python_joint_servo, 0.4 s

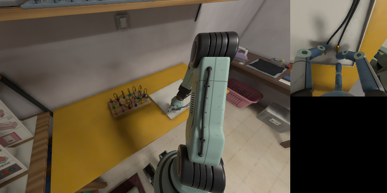R joints 46 32 119 29 28 136, 284 -282 27, 6 11 -99, -88 48 0, 36, tips 0 -38 147, 1 0 134, -34 20 141. Torso joints 266. Base. Head -34 49. Camera 38 166 713, 55 -37 -75, -56 -83 0
arm.servo_j([0.806, 0.566, 2.083, 0.513, 0.483, 2.373])
arm.gripper.move(0.036)
arm.move_thumb(0.000, -0.038, 0.147)
arm.move_index(0.001, 0.000, 0.134)
arm.move_middle(-0.034, 0.020, 0.141)
torso.move(0.266)
base.move(0.000, 0.000, 0.000)
head.move(-0.594, 0.852)

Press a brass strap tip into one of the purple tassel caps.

arm.servo_j([0.762, 0.558, 2.012, 0.392, 0.565, 2.288])
arm.gripper.move(0.029)
arm.move_thumb(0.000, -0.044, 0.146)
arm.move_index(0.000, 0.000, 0.132)
arm.move_middle(-0.020, 0.012, 0.133)
head.move(-0.593, 0.851)
